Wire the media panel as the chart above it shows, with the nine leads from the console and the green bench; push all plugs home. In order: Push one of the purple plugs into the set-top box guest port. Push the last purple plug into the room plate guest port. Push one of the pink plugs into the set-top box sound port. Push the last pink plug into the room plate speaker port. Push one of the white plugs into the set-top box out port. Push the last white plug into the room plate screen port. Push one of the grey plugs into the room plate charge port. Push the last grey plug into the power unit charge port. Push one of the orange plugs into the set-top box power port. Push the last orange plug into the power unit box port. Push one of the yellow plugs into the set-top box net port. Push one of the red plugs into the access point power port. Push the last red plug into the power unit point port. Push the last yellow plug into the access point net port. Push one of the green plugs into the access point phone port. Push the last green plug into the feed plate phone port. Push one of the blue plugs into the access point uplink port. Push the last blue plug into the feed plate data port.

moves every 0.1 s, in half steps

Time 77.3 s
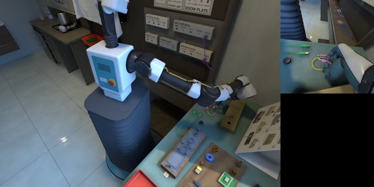C542 R605697424466592479456504590000t518534607i519554609m507544565r491541558l479541552e564628386

R496490500t499502498i501495497m500500501
hold
hold
R496510498t499503498i501494497m500500501r500500501
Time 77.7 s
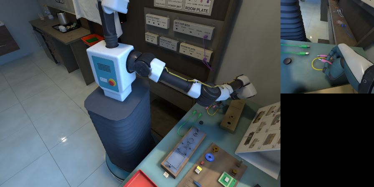C542 R605697424466592479456504590000t518534607i519554609m507544566r490542559l478541554e564628386

R494526497500502500500t500506497i502492495m500501500r500500499l501500499
R492538497t500507496i502491494m500501499
R494540497m500501498r500501498l500500498
R494534499m500500498r500501498
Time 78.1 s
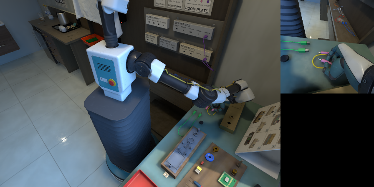C542 R604705423465592480457504590000t518534607i519554609m507545565r490542558l478541552e563634389

R494524501m500500498
R494510501
hold
Rt500509495i502490494r500500499l500501499
